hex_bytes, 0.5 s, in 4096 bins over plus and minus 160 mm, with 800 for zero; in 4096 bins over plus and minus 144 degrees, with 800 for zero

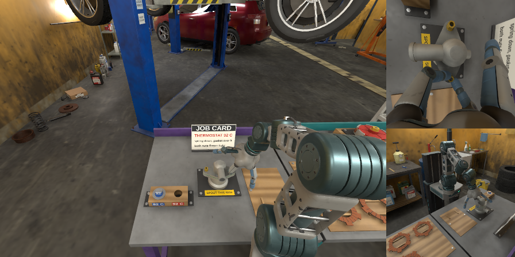R 174 595 487, -24 94 23, 67 -1 74, 7, tips 0 -12 155, 105 0 153, 0 14 157, -103 0 153. Base. Camera 1558, 0 61 79, 100 0 0

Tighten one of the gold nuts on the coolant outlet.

7F87FC8007CA81E8A5FFF8008008008148007EB8007F77F281A800812800800800
